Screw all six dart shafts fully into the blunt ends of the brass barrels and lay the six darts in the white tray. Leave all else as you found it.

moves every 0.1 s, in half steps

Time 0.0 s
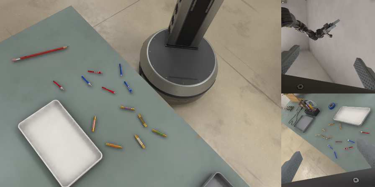C564 R481595371519550415406534498110e457583488 L610581341407507536463479410110e715609359

hold
L497500500502500499500
L489502495506498498500
L476504488515496494500e488492494
L458510479526494488500e479484491
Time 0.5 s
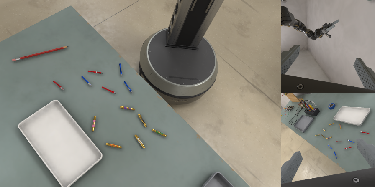C564 R481595371519550415406534498110e457583488 L608582340407507536464483408110e714608358

L440514469535492484500e468474486
L426522462546488482500e461474481
L417528454554482478500e458472479
L410536451558478475500e451466481
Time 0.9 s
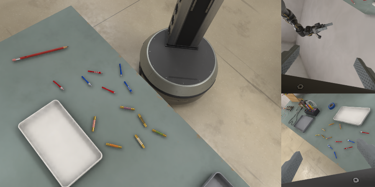C564 R481595371519550415406534498110e457583488 L594585334405509531470514406110e707603355

L407542444562476473500e441458481
L410546441562472473500e441456483
L418548438563470474500e443454487
L428548438558468478500e446458490
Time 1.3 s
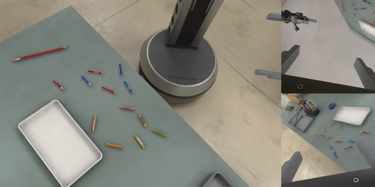C564 R481595371519550415406534498110e457583488 L577594322403515520492555417110e696595351

L441544439552466480500e448458493
L450540442547466483500e450456496
L462530448539470486500e457460499
L473524456530474490500e462470498
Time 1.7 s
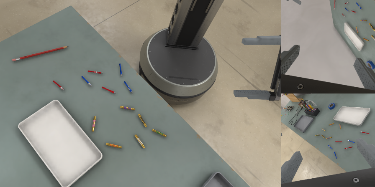C564 R481595371519550415406534498110e457583488 L567602311403522506514579440110e686587350

L481516464523480494500e471476501
L488512474515486497500e482482503
L495504486509492499500e488488501
hold
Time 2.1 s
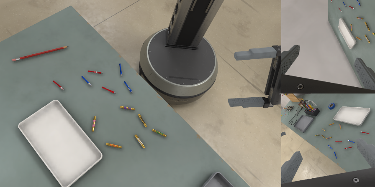C564 R481595371519550415406534498110e457583488 L564604306403525499522584451110e681583351

L500500500
L500498500
hold
R500500500500500500460 L500500500500500500460
R509510486497498500460 L500500500500500500460
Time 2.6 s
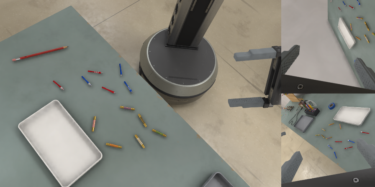C564 R481595371519550415406534498110e457584488 L564604306403525499523585452110e681583351

R520526466496496498460 L500500500500498500460
R536548437489488495460 L500500500500498500460
R549564415483482493460 L502500499500500500460
R559574400480478492460 L502500499500500500460
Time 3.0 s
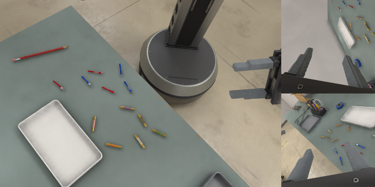C564 R488605358528542414408536487055e453589479 L564604306403525498523585452054e681583351

R562578395480476492460 L500500500500500500460
R562582395486476498468 L500500500500500500469
R561586397492476506500
R559588398502476516500
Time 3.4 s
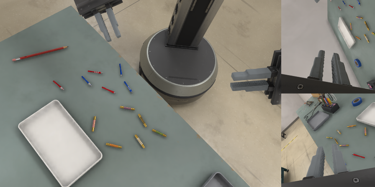C564 R500621338542536417411534470016e447597458 L564604306403525498523585452016e681583351

R558592399512478526500
R556592403519480536500
R552590408523482545500
R548588413524480550500e545524331
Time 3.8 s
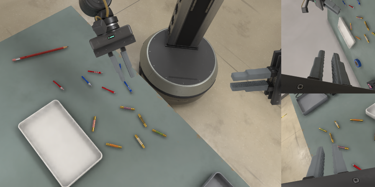C564 R510639320542556428410517460016e449608427 L564604306403525498523585452016e681583351

R544584418522478551500e558512339
R537574429517480540500
R530560446510486525500
R516538468
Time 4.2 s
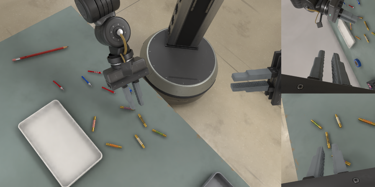C564 R518653307536571439413501450016e460611402 L564604305403525498523585452016e681583351

hold
R500502497 L500498503
hold
hold
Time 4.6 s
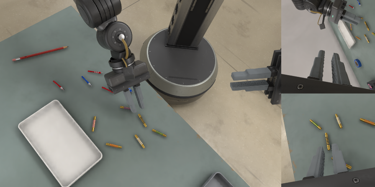C564 R518654306535571439413500450016e461612400 L564604306403525498523585452016e681583351

R500500500
hold
R504506495
R509514489
R513522483
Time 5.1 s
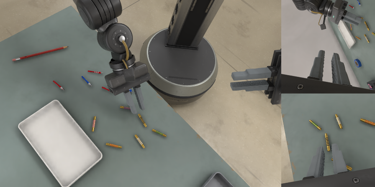C564 R519655305535571439413500450016e462613399 L564604306403525498523585452016e681583351

R513524483
R509520486500500503500
R507514490
R504506492
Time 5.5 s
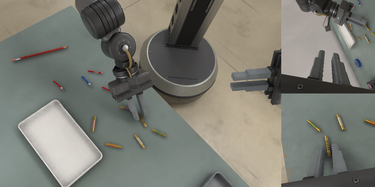C564 R521659302534572439413499450016e464615396 L564604306403525498523585452016e681583351

R502504496500500500484
hold
hold
hold
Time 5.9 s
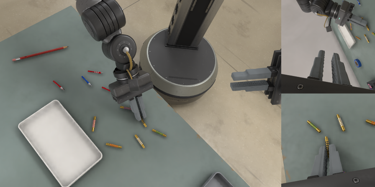C564 R521659302534572439413499450006e464615396 L564604306403525498523585452016e681583351

hold
hold
R502472499496496501500 L484512499536490501500
R502442499488490501500 L466526500573482502500
R500420497472474503500 L446544500597476501500
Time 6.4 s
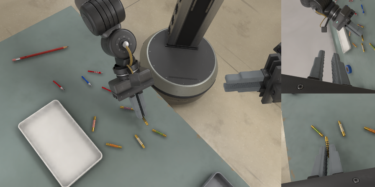C564 R521653301537569437415496447006e463613396 L560607306403525499525595481016e679586350

R499422498455458503500 L436548500599474500500
R496426501447446502500 L427556501597474501500
R489434505447440502500 L424558501597474501500
R479442508451434504500 L424560498597474501500
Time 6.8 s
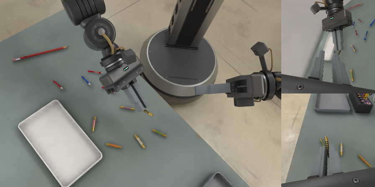C564 R520640302556550434435476428006e458613405 L548617306403525499523589540016e666599348

R473456514456432507500 L430554496597474501500
R483462517464430511500 L442546498597474501500
R505464521469432515500 L453536500599474500500
R537466513478450511500 L473520500597474501500e460524509
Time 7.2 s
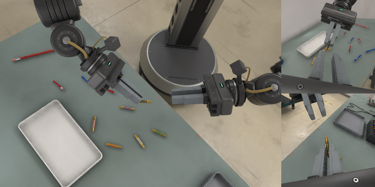C564 R518631305581540456479450416006e459609402 L535627305403525499509537592016e652609350

R556476509486470508500 L491508501597474501500
R544488505 L501500502597474501500
R520494503 L503496500597474501500
L500500500599474500500
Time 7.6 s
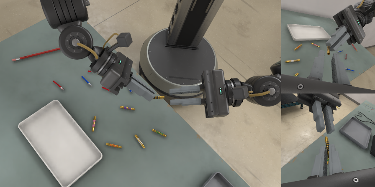C564 R524629306583540462487446416006e461607398 L535627305403525498493482598016e648613351

L498500501599476500500
R502500499500498500500 L500500500597476501500
L501500502591476503500
L501500502562484500500
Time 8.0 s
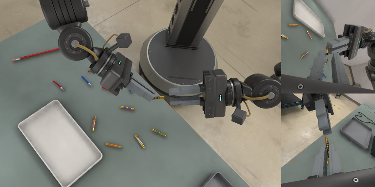C564 R524629306584540462488447416006e462607398 L535627305403525498479422559016e644616353

L500500500527494500500
hold
hold
hold
R508496501
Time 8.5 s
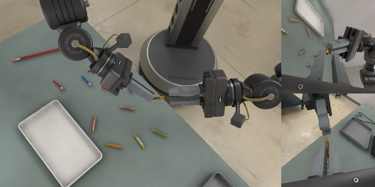C564 R524629306584540462488447416006e462607397 L534627305403525499478419554016e643616353

R518494501500502500500
R527492500
R530492500
R527490500 L502500499
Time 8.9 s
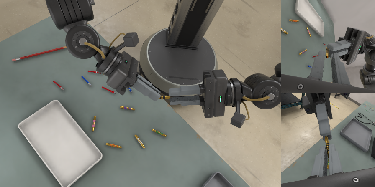C564 R529628306583540462487447416006e462608397 L534627305403525499479419555016e643616353

R520492500
R514494499
R510496500
hold
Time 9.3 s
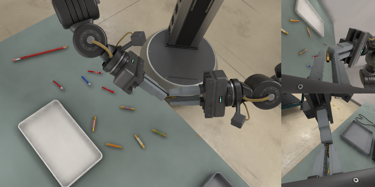C564 R532627306583540462487447416006e463608396 L535627305403525499479419555016e643616353

hold
hold
L501500502500500500484
hold
hold
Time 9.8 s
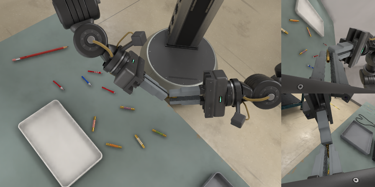C564 R532627306583540462487447416006e463608396 L535627305403525499478419555006e643616353

hold
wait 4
R500498500500500500510
hold
hold
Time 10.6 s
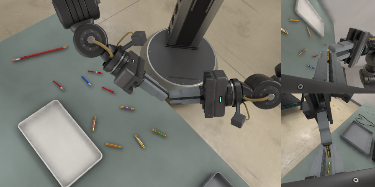C564 R532627306583540462487446417016e463608396 L535627305403525499478419555006e643616353

hold
R488504501503502500500
R466510500503504500500
R439518505510514503500
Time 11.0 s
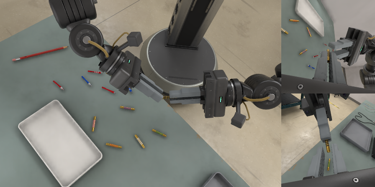C564 R528628306583541461486448416016e462607397 L535627305403525499479419555006e643616353

R422526515522530506500
R419534532531544509500 L498498501516494501500
R431536548537552510500 L500498500544488500500
R446536562540554508500 L501498502570482501500
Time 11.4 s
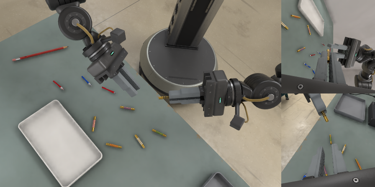C564 R513634312566555449463464414016e456607408 L535627305403525499476411538006e643617353

R458534568542554504500 L501500502580480501500
R465534575542554499500 L500502500582478500500
R470536581539556496500 L500500500582480500500
R476544582536554491500 L500498500582480500500
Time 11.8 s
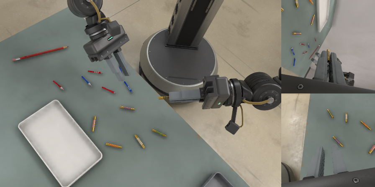C564 R506641327547569444433487427016e451605420 L535627305403525499476405482006e639617355

R482554577530552490500 L501498502582478500500
R493560552523540491500 L501500502580478501500
R506558515514524495500 L502500499580478501500
R513542488508510497500e504508482 L502502499566484502500
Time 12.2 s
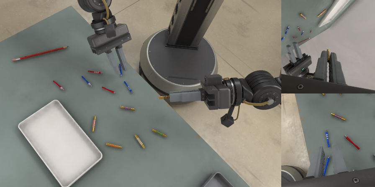C564 R506652335537574444417499444016e449606427 L535627305403525498483428432006e637619356

Re504502482 L499500498536492501500
R504504495
L501496502500500500500
L501498502
